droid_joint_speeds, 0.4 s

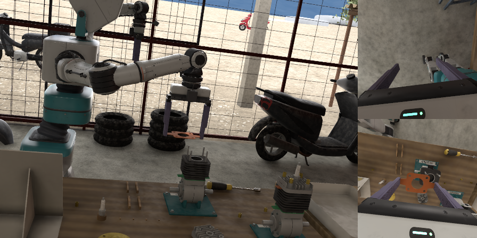R joints 98 68 -80 84 -88 107 106, 463 -457 269, -1 1 -100, 100 1 -1, 115. L joints -8 127 40 111 -44 99 -139, 324 299 416, 0 0 -100, 0 -100 0, 128. Torso joints 393. Base. Camera 189 -1716 638, 19 95 -24, 98 -16 14

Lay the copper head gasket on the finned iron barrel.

[-0.10, -0.39, -0.03, -0.57, -0.13, -0.14, -0.20, 0.15, 0.00, 0.00, 0.00, 0.00, 0.00, 0.00, 0.00, 0.00, 0.000, 0.000, 0.000, 0.000]
